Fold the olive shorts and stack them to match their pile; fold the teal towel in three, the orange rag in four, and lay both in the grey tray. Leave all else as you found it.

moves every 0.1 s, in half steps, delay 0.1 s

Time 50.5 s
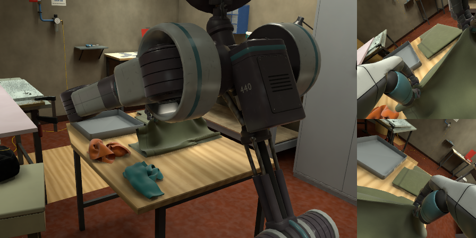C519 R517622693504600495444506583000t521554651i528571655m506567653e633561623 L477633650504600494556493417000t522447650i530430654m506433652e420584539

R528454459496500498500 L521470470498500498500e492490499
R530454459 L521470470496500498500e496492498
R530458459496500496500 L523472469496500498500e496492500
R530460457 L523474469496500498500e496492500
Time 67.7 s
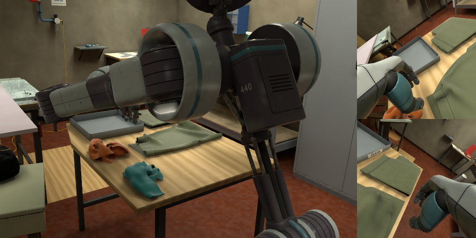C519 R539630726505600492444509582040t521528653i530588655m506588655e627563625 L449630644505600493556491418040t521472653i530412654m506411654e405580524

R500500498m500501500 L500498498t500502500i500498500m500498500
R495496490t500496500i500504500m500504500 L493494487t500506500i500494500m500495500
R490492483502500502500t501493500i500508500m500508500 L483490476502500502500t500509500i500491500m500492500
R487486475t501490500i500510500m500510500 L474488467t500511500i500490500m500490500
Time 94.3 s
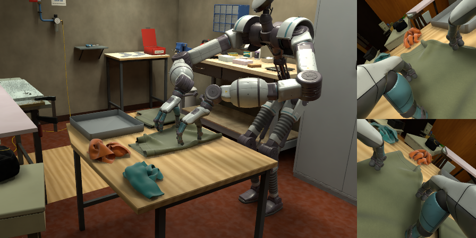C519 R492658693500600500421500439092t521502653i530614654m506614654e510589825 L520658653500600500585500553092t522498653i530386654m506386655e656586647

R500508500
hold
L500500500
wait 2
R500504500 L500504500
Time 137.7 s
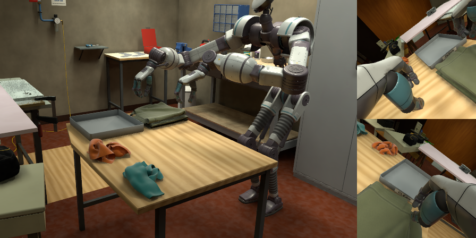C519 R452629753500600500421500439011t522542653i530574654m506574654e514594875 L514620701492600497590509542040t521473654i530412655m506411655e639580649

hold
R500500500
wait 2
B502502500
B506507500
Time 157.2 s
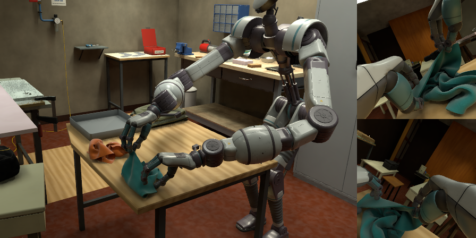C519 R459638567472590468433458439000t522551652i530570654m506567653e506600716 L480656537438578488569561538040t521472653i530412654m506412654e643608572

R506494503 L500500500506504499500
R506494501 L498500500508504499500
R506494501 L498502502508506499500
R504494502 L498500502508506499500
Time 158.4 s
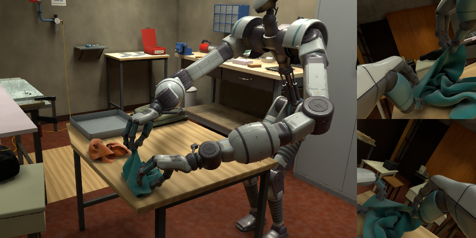C519 R461635568472590468433458439000t522551652i530570654m506567653e506600717 L476656536438579502573556540040t521472653i530412654m506412654e635598567

L501492488
L505488489
L505492493
hold
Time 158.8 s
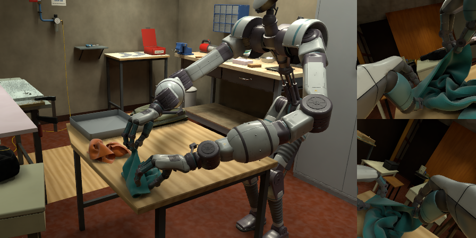C519 R461635568472590468433458439000t522551652i530570654m506567653e506600717 L475655533438579502573556540040t521472653i530412654m506412654e634596566

hold
hold
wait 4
L496500502503500494500
L494502501505500487500
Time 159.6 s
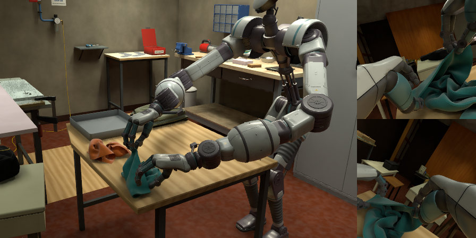C519 R461635568472590468433458439000t523551652i530570654m506567653e506600717 L475654533439579502573556540040t521472653i530412654m506412654e634595566

L494500497506500483500
L496506498510500479500
L496502496510500477500
L495502494510498477500
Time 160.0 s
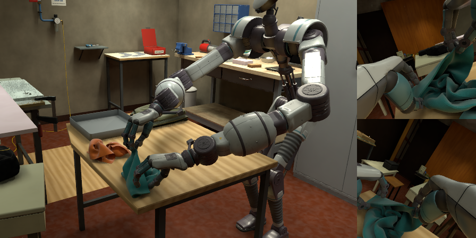C519 R461636568472590468433458439000t523551652i530570654m506567653e506600717 L474656533447585506578546542040t521472653i530412654m506412654e627581562

L496502496510498477500
L494502497510500477500
L494502499508500479500
L496500496506500481500m500501500
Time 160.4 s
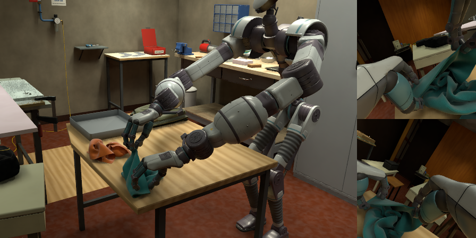C519 R461635568472590468433458439000t523551652i530570654m506567653e506600717 L474657533460591512584530545040t521472653i530412654m506412654e613559561

L500500496504500485500t500499500i500501500
L502496498t501489498i500507499m500504499
R502500500 L506502503t502478495i500514497m500507498
L507504505t503470491i500519495m500510497
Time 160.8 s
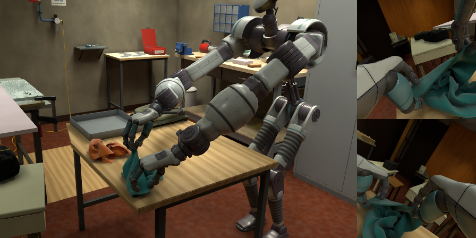C519 R460636568472590468433458439000t523551652i530570654m506567653e506600717 L474657532468594515586521546035t522469653i530414654m506413654e601547566

L507504505t502477492i500516495m500509497
Lt501486495i500511497m500508498
L504502504t501487496i500511497
L504502504t501486496i500512497m501505500
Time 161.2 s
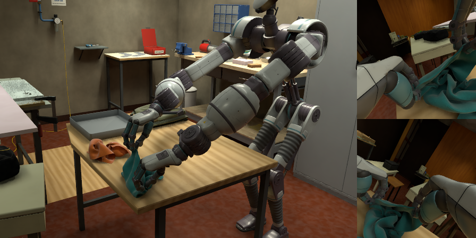C519 R461636568472590468433458439000t523551652i530570654m506567653e506600717 L475657533469594515586521547003t524449648i530427652m506424651e602547565

L506502503t501485495i499514496m501505500
L506502503t501484494i499516495m500506499
L506502503t501482493i499517494m500507498
L506502501i500517494
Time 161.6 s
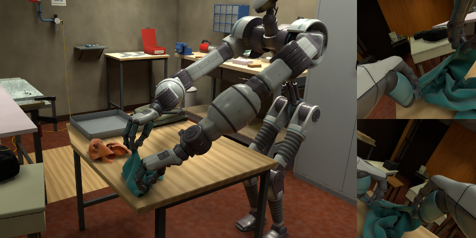C519 R461636568472590468433458439000t523551652i530570654m506567653e506600717 L476657534469594515586521546001t524449649i530427653m506428652e604547564

L504502502t501481492i500518494m500505499
L504502504t501480492m500505499
Li499519493
Lt501479491m500506498
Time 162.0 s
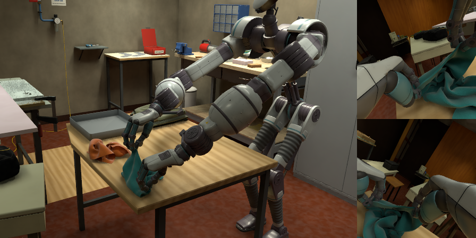C519 R461636568472590468433458439000t523551652i530570654m506567653e506600717 L477658534469594515586521546000t524449650i531428654m506431652e605547563

Li499519493
Lt501478491i499520492
Lm501505498
Lt501477490i498520492m501505498
Lm501506498
Lt501477490i498521492
hold
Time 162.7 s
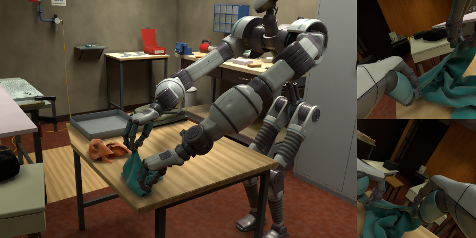C519 R461636568472590468433458439000t523551652i530570654m506567653e506600717 L477658534469594515586521546000t524449651i530428655m506434652e606547563

Lt501476490
Li499522491m500506497
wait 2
R500498502502500498500 L504490502498500498500t502475489
R498496504504500498500 L508480503496500498500
R498492504504500498500 L508472503494500499500
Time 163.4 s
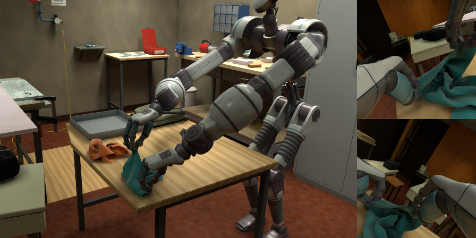C519 R461635568473591468433459438000t523551652i530570654m506567653e506600717 L478656535470594514586521546000t523448651i528427655m506434652e606546563

R498492504506500497500 L510472503496500496500
R498490504506500497500 L508468503496500496500
R499490506506498497500 L511466505494500497500
R501490508506498497500 L513466507494500497500
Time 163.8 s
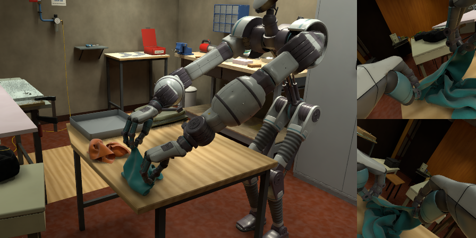C519 R461634569475593472432462437000t523551652i530570654m506567653e505598717 L480650535471595510586521545000t523448651i528427655m506434652e609540562

R501486506506500497500 L511462505494500497500
R503484506508500497500 L511462507494500497500
R503484506508498497500 L511460507493502495500
R501482508506498497500 L513458509493502495500e510452501
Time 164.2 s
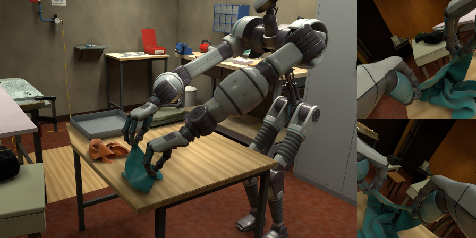C519 R461631571477594476432467435000t523551652i530570654m506567653e503596717 L483642536473596505587522544000t523448651i528427655m506434652e612532560

R501482510506500495500e488478501 L509454511496500496500e514458500
R503480510506500495500 L513456509495500494500e514458500
R505468508506498495500e494478501 L509450509496502496500e510454503
R507474511506500495500e490488501 L513456511495502494500e512458503
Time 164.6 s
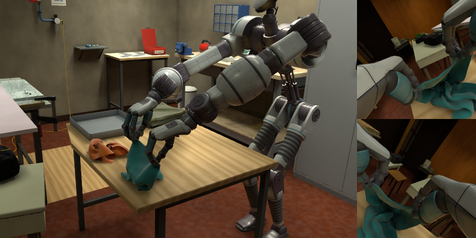C519 R461626572479596479432471433000t523551652i530570654m506567653e501591717 L485632538476597501588521543000t523448651i528427655m506435652e615523560

R507472511506500495500 L511454511495502494500e518460502
R509462511506498495500 L509446511494502497500e516460502
R511458511505498493500 L509446513494502497500e518462502
R513462513505500493500 L511450513495500494500e518472500
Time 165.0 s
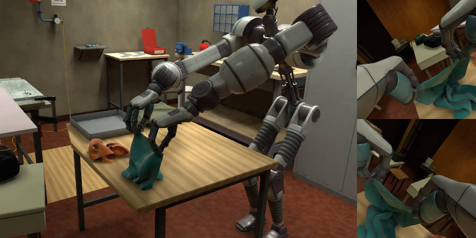C519 R463620575483597483432476431000t523551652i530570654m506567653e499588718 L488623540479598498589520541000t523448651i528427655m506435652e619515560

R509456513506500495500 L509446511495500494500e524472499
R512462515506500495500 L513452513495502494500e528478497
R511456513506498495500 L511450513495502494500e530486495
R513458513 L511448513e533492492
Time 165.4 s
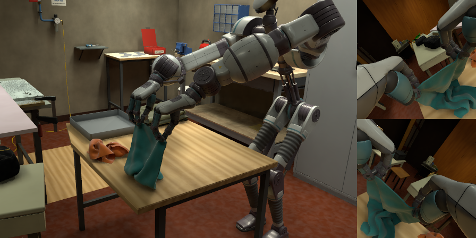C519 R466611578486598486431480431000t523551652i530570654m506566653e497584718 L490612543482598494590518540000t523448651i528427655m506435652e625510560

R513458513504500498500 L515450512498500498500e537500490
R513456513 L513448513e539502490
R515460512 L516454514e537506490
R513456513 L513450513e535506490
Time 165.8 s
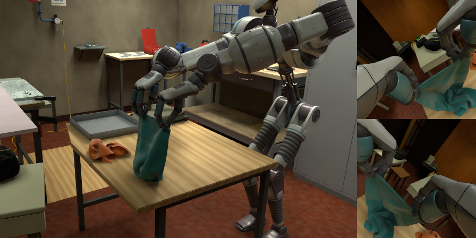C519 R469603581487598488431482430000t523551652i530570654m506566653e495580719 L493601546484598493590518539000t523448651i528427655m506435652e632510558

R513456513 L515454512e535510490
R513454513 L515454510e533514490
R513458513 L513458513e531518491
R513456513 L513456511
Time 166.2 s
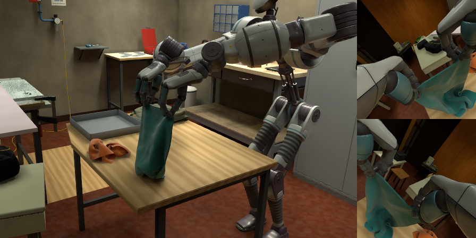C519 R472593584487598488431482430000t523551652i530570654m506566653e493576720 L497591548484598493590518539000t523448651i528427655m506435652e640512555

R513458513 L513458513
R515460512 L513456513
R513460513 L513460513
R513462511 L513462513
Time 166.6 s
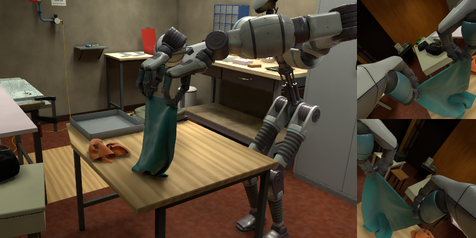C519 R475584586487598488431482430000t523551652i530570654m506566653e492573721 L500582551484598493590518539000t523448651i528427655m506435652e645512555

R513462511 L511464511
R513464511e494478503 L511466509e513480505
R511464509e494476503 L511468511
R511466509 L511468511
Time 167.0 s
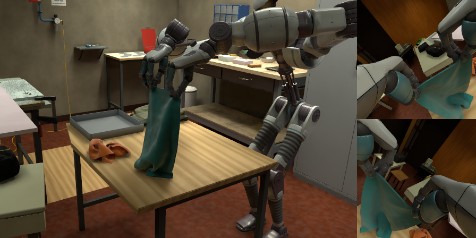C519 R478576588487598488431482430000t523551652i530570654m506566653e491569721 L502575553484598493590518539000t523448651i528427655m506435652e648509555

R511470509 L511474509
R511470507 L509474507
R509474507 L507478507e510502499
R507484505 L505486506e506508497
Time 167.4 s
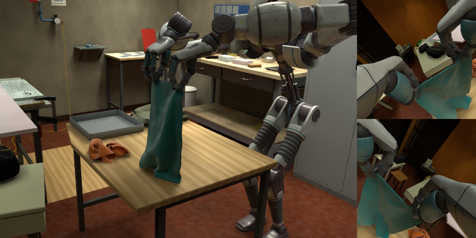C519 R480570590487598488431483430000t523551652i530570654m506566653e490566721 L504569555484598493590518539000t523448651i528427655m506435652e651506556

hold
hold
hold
hold
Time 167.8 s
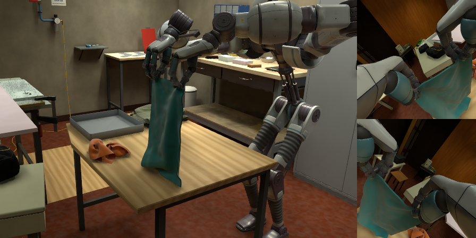C519 R481568591488598488431483430000t523551652i530570654m506566653e490565721 L505568556484598493590518539000t523448651i528427655m506435652e652507555

hold
hold
hold
hold
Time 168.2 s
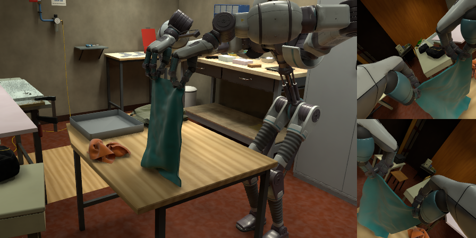C519 R481568591488599488431483430000t523551652i530570654m506566653e490565721 L505568556484598493590518539000t523448651i528427655m506435652e652507555

hold
hold
hold
hold
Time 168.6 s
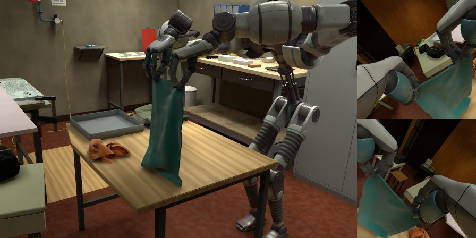C519 R481568591488599488431483430000t523551652i530570654m506566653e490565721 L505568556484598493590518539000t523448651i528427655m506435652e652507555

hold
hold
hold
hold
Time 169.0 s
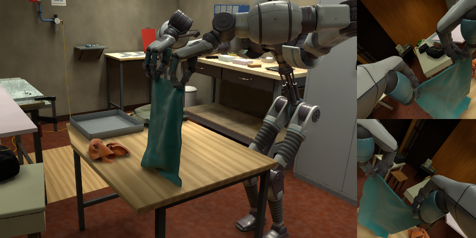C519 R481568591488599488431483430000t523551652i530570654m506566653e490565721 L505568556484598493590518539000t523448651i528427655m506435652e652507555

hold
hold
hold
hold
hold
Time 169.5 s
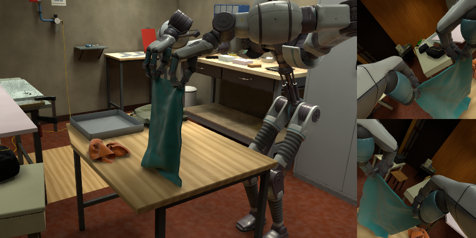C519 R481568591488599488431483430000t523551652i530570654m506566653e490565721 L505568556484598493590518539000t523448651i528427655m506435652e652507555

hold
R509500507 L511500505
R518500514498500500500 L521500510
R524500520 L530498513498498502500
R526500521 L532498515
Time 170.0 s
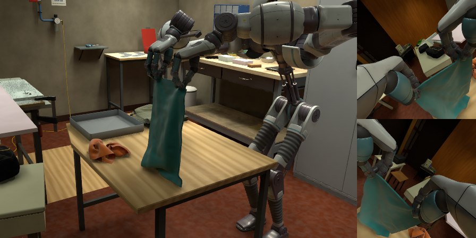C519 R483569592488598487431482430000t523551652i530570654m506566653e490565722 L508568557484598493590518539000t523448651i528427655m506435652e654508555

R528500521500502502500 L532500515
R528502521498502502500e496500515 L532502515500500502500
R528502521 L534504516
R531502523 L536504518
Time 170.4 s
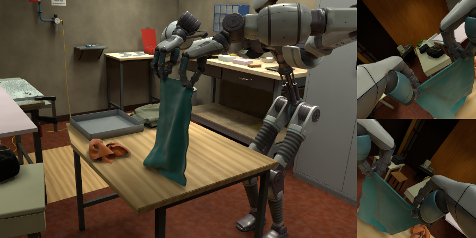C519 R489569597486598486430480431000t523551652i530570654m506566653e489567725 L514568560482598492590520540000t523448651i528427655m506435652e661510554

R531502525500502500500 L534502518500498500500e532526495
R531504525 L534504520
R533510523 L534510520
R533514523504500498500 L532512521502500498500
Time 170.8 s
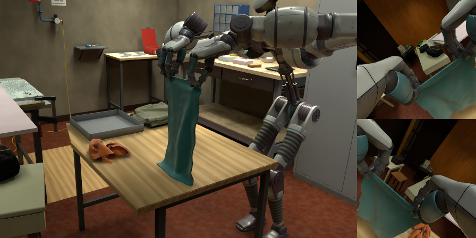C519 R496569602486598485430479432000t523551652i530570654m506566653e489568728 L522569564481598492589521540000t523448651i528427655m506435652e668514553

R533520525 L535520522502500496500
R531526525504500498500 L535526522502500496500
R533534525504500498500 L535532522502500496500e520508502
R533536525504500498500e501516514 L535536522502500496500
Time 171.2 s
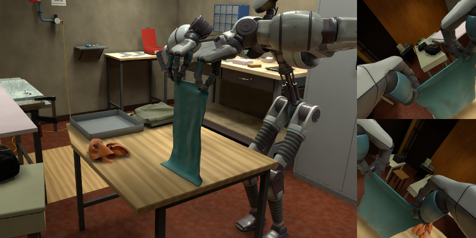C519 R503574607487598487430482431000t523551652i530570654m506566653e489572730 L529573569483598492589519541000t523448651i528427655m506435652e673517553

R533538525506500497500 L535540522502500496500
R533538525506500495500 L535540522504500496500
R533544525 L535542522503500494500
R531540523504500496500 L534540520501500494500
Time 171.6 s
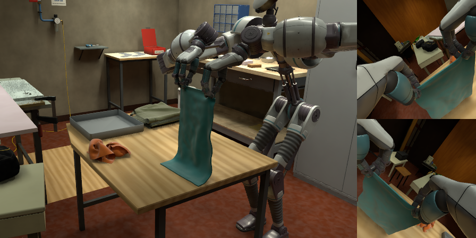C519 R511582612489599489429485431000t523551652i530570654m506566653e490576732 L536581574486599494590516541000t523448651i528427655m506435652e678520553

R533538525506500495500 L535538522503500494500
R533536525508500495500 L535536522503500492500
R533536523507500493500e503514506 L532536521503500492500
R531538523507500493500 L532538521505500491500i501523491
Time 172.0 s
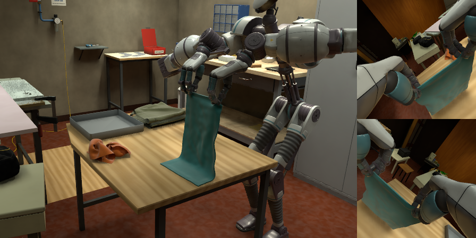C519 R518590617492599492429489430000t523551652i530570654m506566653e491582735 L543589579490599495591511541000t523448651i528427655m506435652e681523553

R531538523507500493500 L532540521505500491500e512508501
R528536521507500493500 L530538521503500492500m500506498e506502501
R528536521506500495500 L528536519503500492500
R528540521508500495500 L530538519503500492500
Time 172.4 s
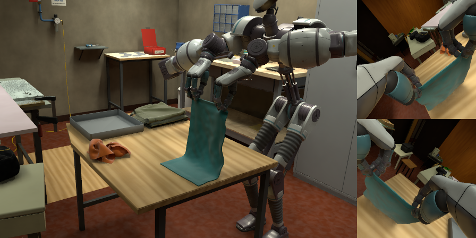C519 R525598621497600497429495430000t523551652i530570654m506566653e492585736 L550597584495600498591505541000t524448652i533429655m506435652e683525554

R526532519506500495500 L528532519503500494500t501474489i496522491
R528534517505500493500 L528534517503500494500
R526534519506500495500 L526534517503500494500m501506497
R522532518506500495500 L524534518503500494500t502474488i499524490
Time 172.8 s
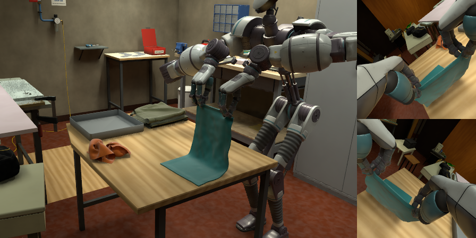C519 R531605625501600500429501430000t523551652i530570654m506566653e494590737 L556604588500600500591500541000t523448652i530428655m506436653e685528554

R520532516506500495500 L524532516503500494500
R520532516506500495500 L522532514503500494500m500506497
R522528514506500495500e503510506 L521530512503500494500e500500500
R520528514506500495500 L519528512501500494500i494521491e496500500
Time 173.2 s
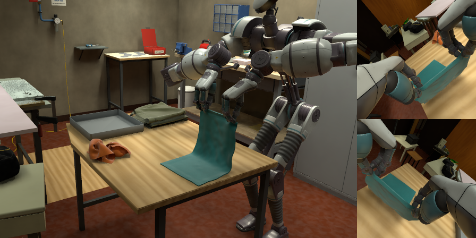C519 R536612629504600504429505430000t523551652i530570654m506566653e496595739 L561611591504600502591495541000t524448652i535431655m506436652e686530554

R517526512 L517524512501500494500
R515526512504500496500 L517524510501500494500t502473488i495522491m501506497
R513520511 L515522508502500496500i498523490
R511520511504500498500 L515522508502500496500
